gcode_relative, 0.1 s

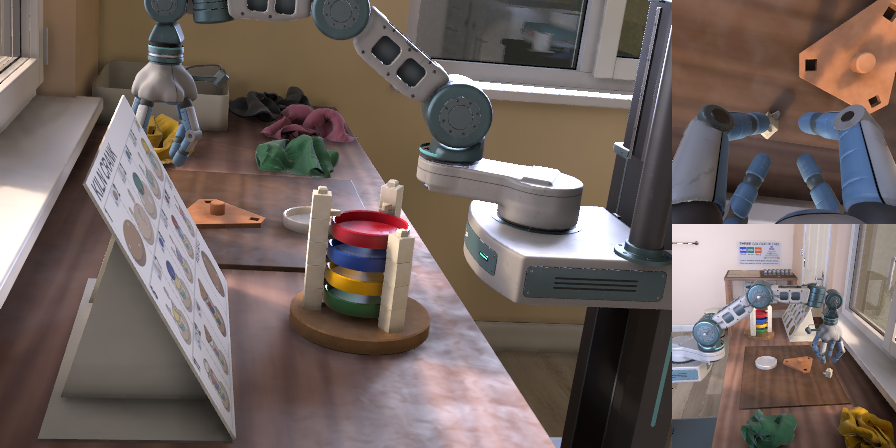R 704 -141 95, 0 1 -100, 59 81 0, 51, tips 0 -35 157, 35 0 157, 0 35 157, -35 0 158. Camera 650 1476 509, -15 -94 -31, -99 13 9

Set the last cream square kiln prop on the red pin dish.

G91 G1 X2.1 Y-4.2 Z-4.1
